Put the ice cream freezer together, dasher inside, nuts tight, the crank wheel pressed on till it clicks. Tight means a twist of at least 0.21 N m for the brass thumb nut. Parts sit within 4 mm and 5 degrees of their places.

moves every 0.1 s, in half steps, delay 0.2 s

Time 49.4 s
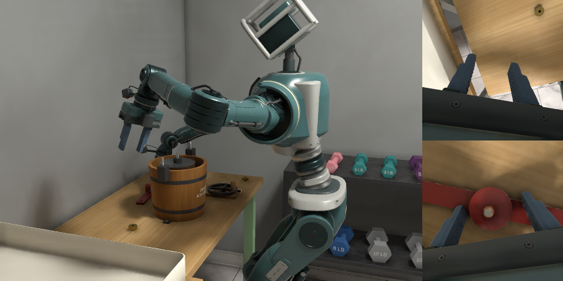C513 R436655684463593492477500597077e524581714 L441580555466594500577528558047e496541491

R500500500500500500460
R499500502500500500490
R499500502500500500490
R499500502500500500490
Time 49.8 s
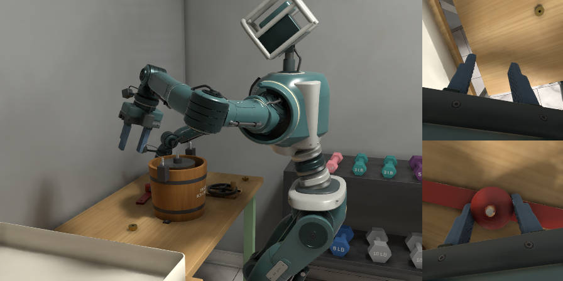C513 R436655684463593492477500597054e524581714 L441580555466594500577528558047e496541491

R500500500
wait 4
R498476499
R493448496
R476414490500502500500e487456504
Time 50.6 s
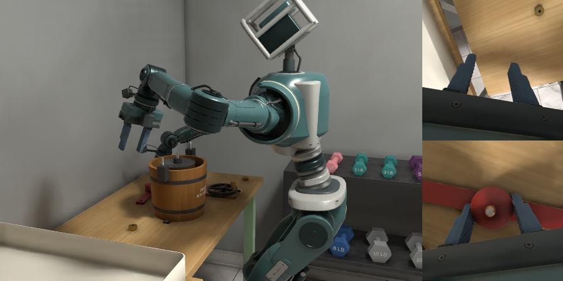C513 R436655684464593492477500597054e524581714 L441580555466594500577528558047e496541491

R470396484500502500500e476448497
R469388474500504500500e475446493
R479392465e479452492
R492396452500502500500e483454493
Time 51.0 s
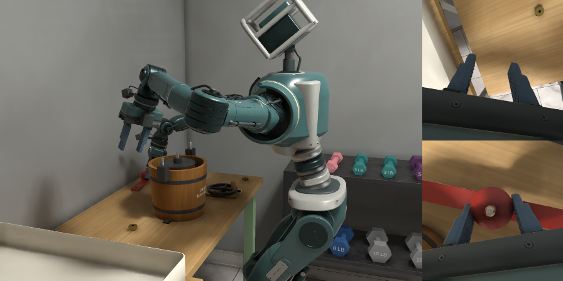C513 R431638682464593493479499598054e521574714 L440580555466594500577528558047e496541491

R503398447499504502500e486452496
R513404440
R522410435500502500500
R533416430499502498500
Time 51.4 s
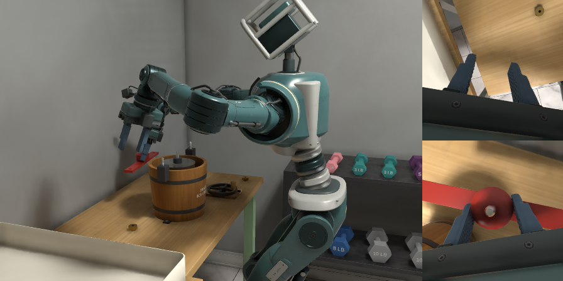C513 R430617672463593494482500598054e517564713 L440580555466594500577528558047e496541491

R541422429500504500500
R548430429500504500500
R555436425500504500500
R563444425
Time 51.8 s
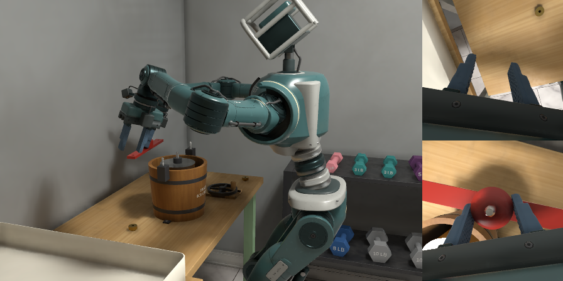C513 R437600658463593495485499599054e515555711 L441580555466594500577528558047e496541491

R570452427500504500500
R577460429
R582470432499504498500
R589488442
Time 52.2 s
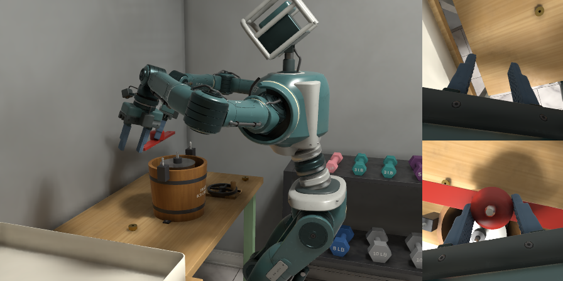C513 R450590643463593496488499599054e513549708 L441580555466594500577528558047e496541491

R592504452500504500500
R579514470
R559518487
R530512497499500498500
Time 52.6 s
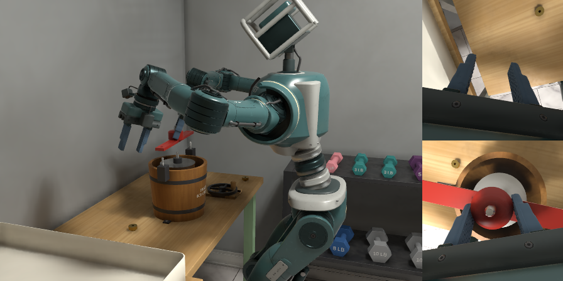C513 R470588631462592497491499600054e511545705 L441580555466594500577528558047e496541491

R512504498
hold
hold
R491500505
